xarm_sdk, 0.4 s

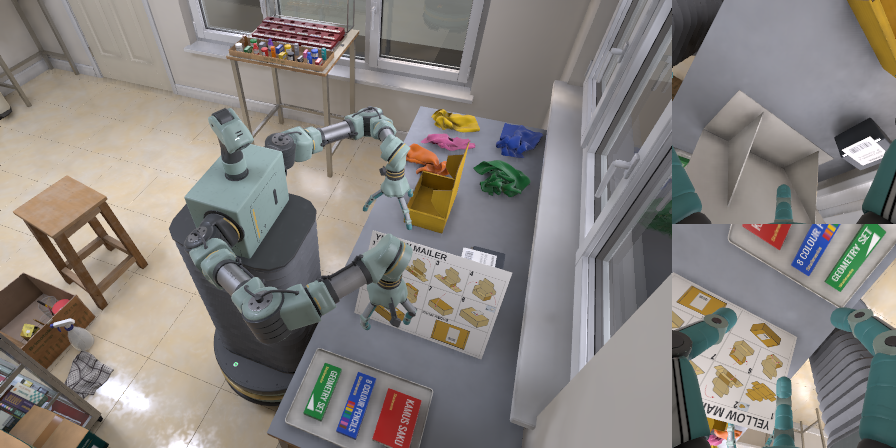R 541 -203 1070, 0 2 -100, -100 2 0, 97, tips 0 -57 147, 49 28 147, -49 28 147. L 439 263 940, 10 -11 -99, 29 95 -8, 142, tips 0 102 133, 88 -51 134, -88 -51 134. Base. Camera 660 -761 2036, -27 61 -75, 93 37 -3
right.set_servo_cartesian([540.9, -202.7, 1069.8, 179.9, 0.9, -91.1])
right.set_gripper_position(579)
right.move_thumb(0.0, -56.7, 146.9)
right.move_index(48.8, 27.9, 146.7)
right.move_middle(-48.6, 28.0, 146.9)
left.set_servo_cartesian([439.0, 262.5, 939.6, -175.6, 7.4, 163.7])
left.set_gripper_position(850)
left.move_thumb(0.0, 101.7, 133.1)
left.move_index(87.9, -51.1, 133.7)
left.move_middle(-88.1, -51.2, 133.9)
base.move(0.0, 0.0, 0.0)

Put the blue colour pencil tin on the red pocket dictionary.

right.set_servo_cartesian([536.3, -219.9, 1037.2, 179.9, 0.8, -91.1])
right.move_thumb(0.0, -57.0, 146.9)
right.move_index(48.8, 28.0, 146.4)
right.move_middle(-48.9, 28.2, 146.9)
left.set_servo_cartesian([438.8, 263.5, 939.3, -175.6, 7.3, 163.7])
left.move_thumb(0.0, 101.6, 133.2)
left.move_index(88.2, -50.8, 134.0)
left.move_middle(-88.0, -51.3, 133.9)
base.move(0.0, 0.2, 0.0)
